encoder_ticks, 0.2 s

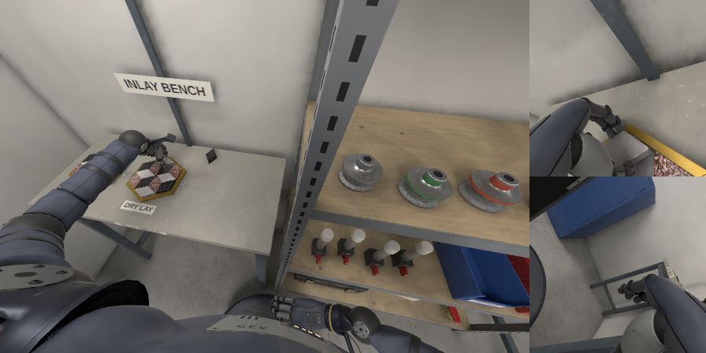R joints -7 49 -62 113 -109 23 82, 189 -60 708, 34 34 -88, -38 90 20, 96, tips 15 -12 123, 21 106 124, 4 106 125, -13 107 122, -28 104 102. L joints 25 56 -25 78 36 -57 41, 577 537 856, 1 1 -100, -87 -50 -2, 37, tips 15 -20 124, 23 -72 125, 6 -72 125, -10 -43 56, -22 -41 51. Torso joints 736. Base. Camera 124 15 1441, 61 12 -79, 20 -98 0
1973,2608,1345,3334,804,2305,2983,96,15,-12,123,21,106,124,4,106,125,-13,107,122,-28,104,102,2333,2686,1768,2936,2452,1395,2509,37,15,-20,124,23,-72,125,6,-72,125,-10,-43,56,-22,-41,51,736,0,0,2048

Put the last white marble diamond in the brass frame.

1973,2608,1345,3334,804,2304,2982,96,15,-12,123,21,106,124,4,106,125,-13,107,122,-28,104,102,2333,2681,1767,2929,2448,1400,2509,23,16,-36,121,23,-65,124,6,-65,123,-10,-42,56,-21,-41,51,736,0,0,2048
